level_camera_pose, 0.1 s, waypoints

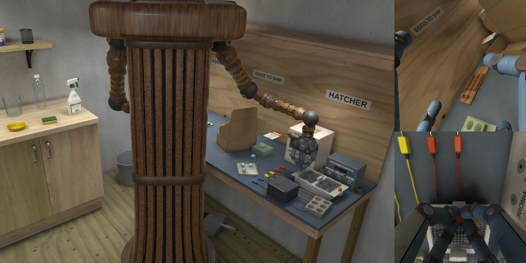R 616 939 1634, 0 100 0, 100 0 -9, 9, tips 0 -14 178, 14 0 178, 1 15 179, -15 0 179. L 3 815 2200, 100 0 -6, -6 -1 -100, 109, tips 0 65 179, 110 0 179, 0 -64 179, -129 0 171. Base. Camera 1858, 1 42 91, 100 -3 0
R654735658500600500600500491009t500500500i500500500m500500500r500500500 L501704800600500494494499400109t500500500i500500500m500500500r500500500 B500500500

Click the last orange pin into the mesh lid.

R654736659500600500600500491000t500514492i478501486m498477486r524500485 L501704800600500494494499400110
